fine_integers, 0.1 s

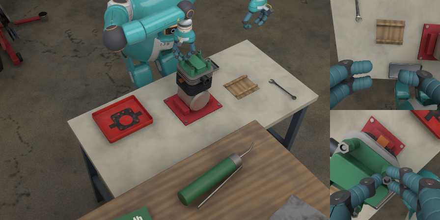R 366 -94 300, 1 0 -100, -75 -66 -1, 5, tips 0 -12 146, 12 10 147, -12 11 147. L 423 248 351, 1 0 -100, -1 -100 0, 32, tips 0 25 129, 12 -24 130, -12 -24 130. Base. Camera 1367 -857 1374, -55 37 -75, 56 83 -1
36611,-9380,29980,-28607,12895,-120,462,0,-1152,14643,1151,970,14683,-1152,1070,14749,42275,24807,35091,31398,-173,135,3200,0,2535,12933,1151,-2366,13024,-1151,-2383,13045,0,0,0

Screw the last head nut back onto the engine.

36652,-9472,29980,-27770,14620,-124,273,0,-1164,14592,1151,370,14683,-1152,1106,14611,42272,24807,35077,31398,-175,134,3180,0,2552,12950,1151,-2420,12989,-1152,-2395,13036,-3,9,1
